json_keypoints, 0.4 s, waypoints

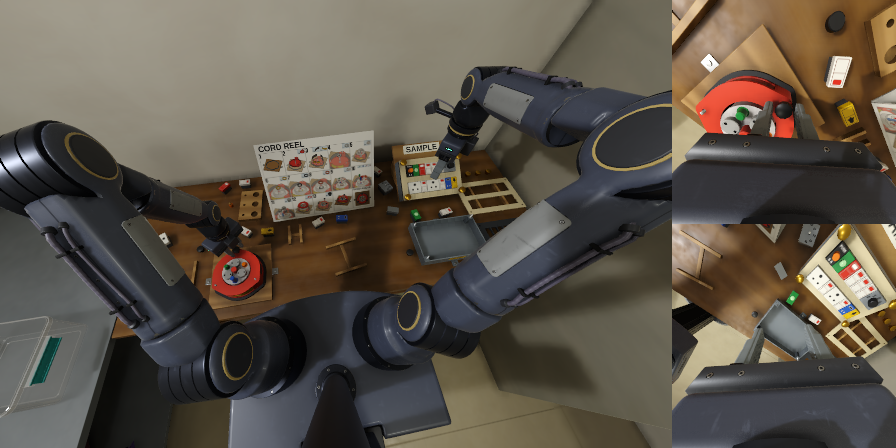R 442 -378 1115, 0 0 -100, 71 -71 0, 58. L 399 279 878, 0 0 -100, 77 -64 0, 31. Base. Camera 39 -11 1588, 49 -8 -87, -16 -99 0
{"right": {"points": [441.8, -378.5, 1235.3, 414.5, -350.6, 1115.3, 469.9, -406.0, 1115.4]}, "left": {"points": [399.5, 279.2, 997.7, 419.0, 262.8, 877.7, 379.7, 295.8, 877.8]}, "base": [0.0, 0.0, 0.000]}

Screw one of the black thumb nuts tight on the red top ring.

{"left": {"points": [399.3, 279.8, 997.6, 424.9, 283.7, 877.7, 374.1, 276.3, 877.6]}}
